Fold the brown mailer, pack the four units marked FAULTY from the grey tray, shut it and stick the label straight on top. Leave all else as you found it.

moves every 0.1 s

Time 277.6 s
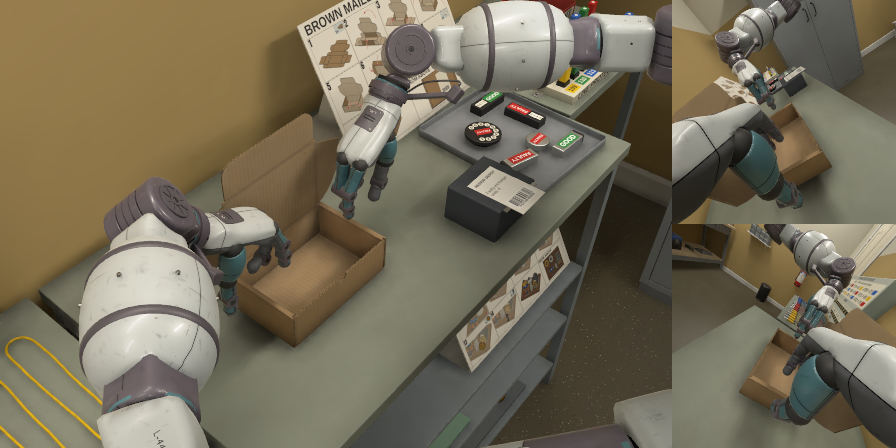C543 R511710491493599490436488424029t521524653i522592655m509554593e640655519 L471709446508599509435512425082t521501655i525379655m506417645e472653315

Lt501517497i505488498m499440520
Li504494499m500471503
Lm500490499
hold
Li500499500
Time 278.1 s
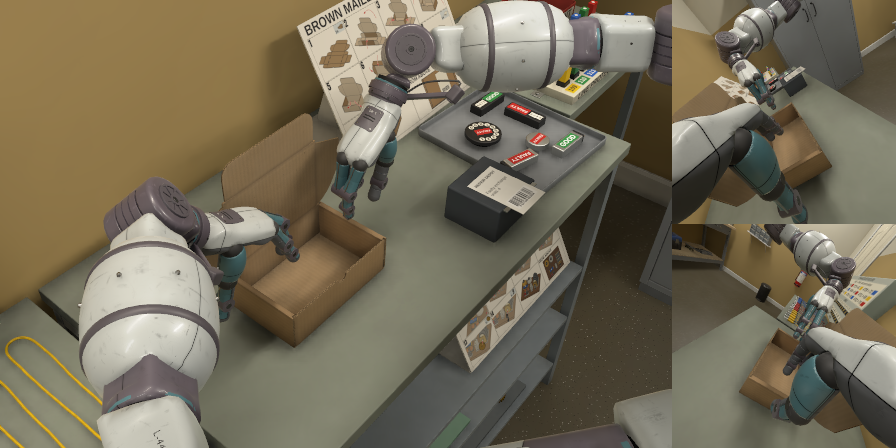C543 R511710491493599490436488424029t521524653i522592655m509554593e640655519 L471709446508599509435512425119t522514652i530370654m506370654e472653315

Rt500499501i500502501m499500501
Rt500491502i501511502m499498512
Rt500478502i502523501m498513538
Rt501473500i506530499m497549556
Rt501474497i503523497m498573544
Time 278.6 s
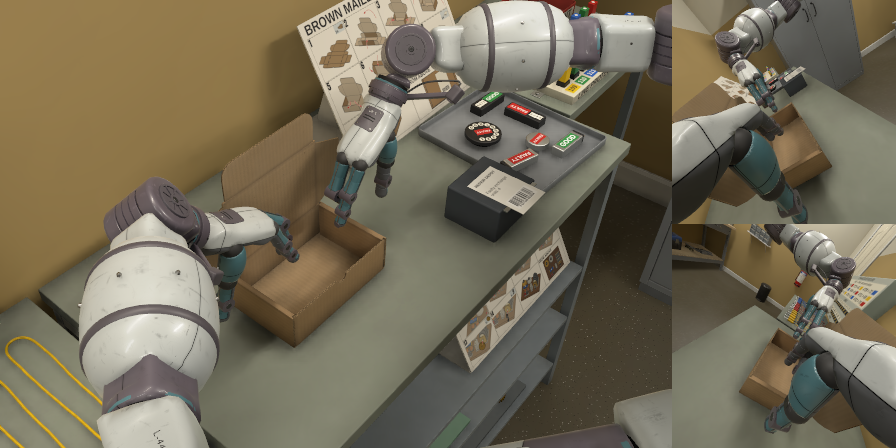C543 R511710491493599490436488424084t522498655i526622656m506584646e640655519 L471709446508599509435512425119t522514652i530371654m506370654e472653315

Rt500484496i505513497m499560519
Rt500492498m500528503
Rm500510499
Rt500499500
hold
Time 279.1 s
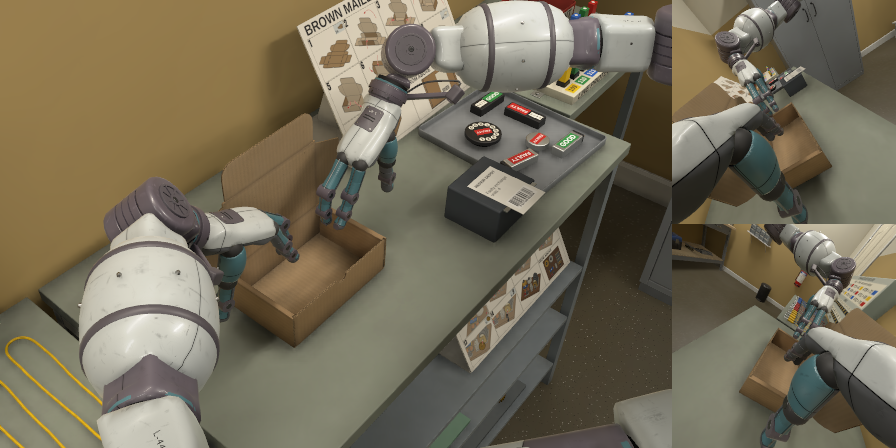C543 R511710491493599490436488424119t522486652i529625655m505630654e640655519 L471709446508599509435512425119t522514652i530371654m506370654e472653315

hold
R507501508t500503501i501500500m500495501 L500499495500495500500t500497501i500504501m500504501
R517501518t500506501i501496499m500492500 L499497489500490500500t500494501i500508500m500508500
R531502533501500499500t500509501i500493499m500489500e527496504 L498495482501484500500t500491501i500509500m500511500
R540502542t500510500i500493499m500490500e534494504 L499492479502481499500t500490500i500508499m500511500
R547502549502500499500t499510500i500493500m500490500e538492504 L499492476502478499500t499490500i500507499m500510500
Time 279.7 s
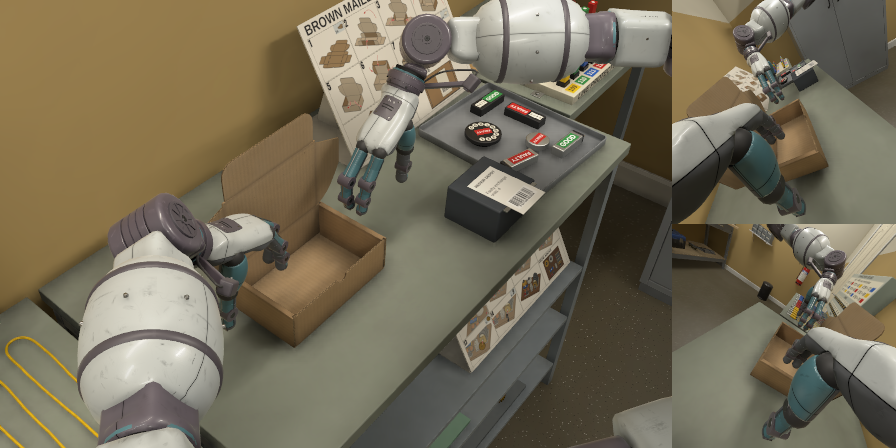C543 R521711503493599491436489424101t522496653i530617655m505619654e649654520 L470708440506599511451513414101t522504653i530383655m506382654e473651304

R548503550t499510500i500491500m500489500e538494502 L499492476501478500500t499490500i500509500m500510500
R549504552501501498500t500510500i500490500m500489500e536493501 L498493476501478500500t500490500i500510500m500511500
R549505552501501498500t500511500i500490500m500489500e533494500 L498493477501478500500t500489500i500510500m500511500
R549505552502501498500t500511500i500490500m500489500e529494500 L498494477502478499500t500489500i500510500m500511500
R548504551502500498500t500510500i500489500m500489500e527494499 L498493477502478499500t500489500i500510500m500511500
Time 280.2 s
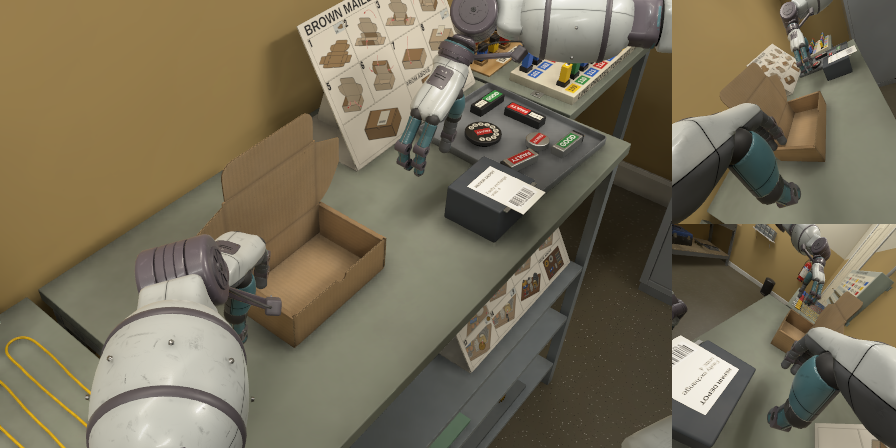C543 R545713528495600494435492424068t521513653i530602655m506601654e667651521 L469704428501599515487515402068t521487653i530398654m506399654e477644284

R548502551502500498500t500510500i500489500m500490500e523493499 L498492476501478500500t500490500i500511500m500506500
R548503551t500509500i500495500m500495500e520494498 L499493477501478500500t500492500i500505500m500505500
R548503552502501498500t500502500i500496500m500497500e517494498 L499493479501479500500t500498500i500504500m500504500
R548505552t500502500e514495498 L498495480501480499500t500498500
R548505551502501498500i500498500e511496499 L498496485501485500500i500502500m500501500
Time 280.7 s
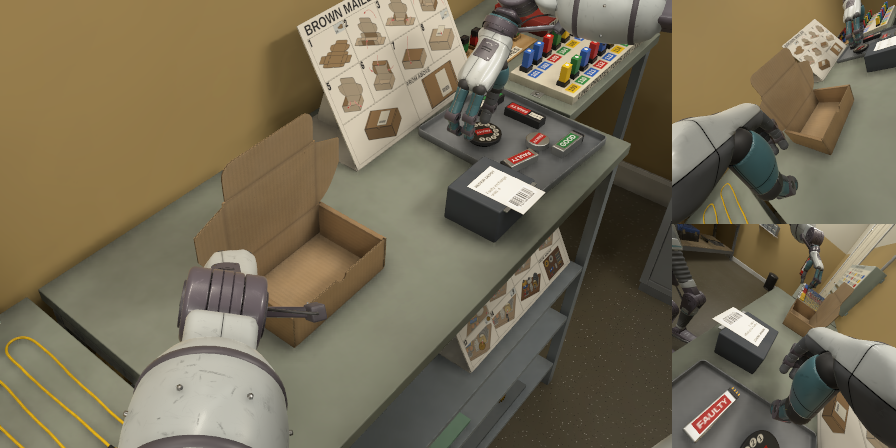C543 R569714554496600496434495425048t521522653i530591655m506592654e677648520 L468701417496599516524517404048t521477653i530409655m506408654e482640270

R548504552502500498500t500506499i500496499m500498499e505498500 L499497490500490500500t500494499i500505499m500502499
R548503552502500498500t500502500i501500500m500499500e502497500 L499499495500495500500t501500500i501500500m501500500
R546504550502500498500i500501500e497497501 Lt500500501i500498500m500500501
R541504544502501498500e494498502 Lt500501501m500499501
R534502537e491498502
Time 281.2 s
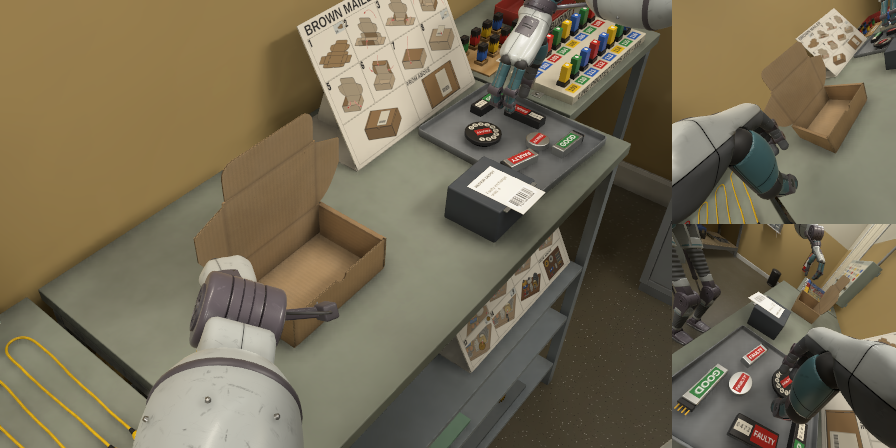C543 R593716579498600498434498425045t521525653i530590655m506590654e678647520 L468700415494598517533517407046t522476654i530409654m506409655e484640267

R524502527 L500500500t500500499
R515501518502500498500
R506502508
hold
R500500500
